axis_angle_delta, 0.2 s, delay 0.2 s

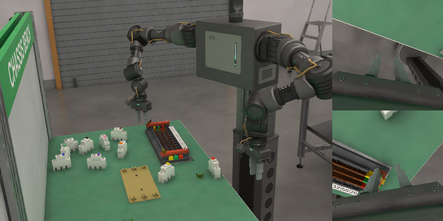R 255 -485 71, 0 0 -100, 26 -97 0, 39. L 352 381 141, 0 0 -100, -30 -95 0, 31. Base. Camera 1395 1198 895, -57 -74 -35, -78 63 -4

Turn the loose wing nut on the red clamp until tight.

right position: -3.4 -1.9 0.0; rotation: 0.02 -0.02 1.00 5.8; gripper: 3.8
left position: -0.1 0.0 0.0; rotation: 0.81 -0.56 0.16 0.1
base: 0.0 0.0 0.0
